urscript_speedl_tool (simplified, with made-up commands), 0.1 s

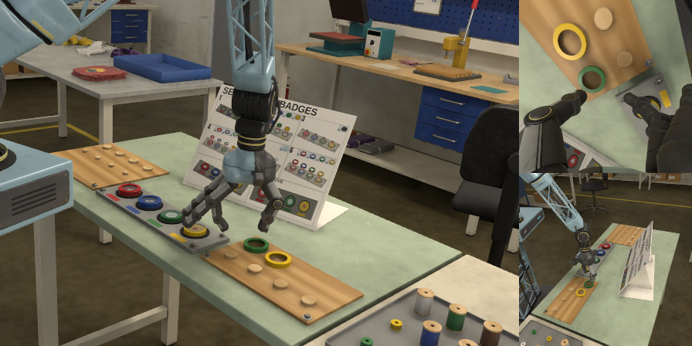R 15 562 1218, -1 100 0, -99 -1 -16, 65, tips 0 -45 176, 30 124 157, 0 43 178, -30 123 158. Camera 615, 3 34 94, 100 -9 0

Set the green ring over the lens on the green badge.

speedl(in_tool([0.037, -0.063, 0.019, 0.00, 0.00, 0.00]), a=5)
rq_move(146)
set_thumb([0.000, 0.000, 0.000])
set_index([0.000, 0.000, 0.000])
set_middle([0.000, 0.000, 0.000])
set_ring([0.000, 0.000, 0.000])
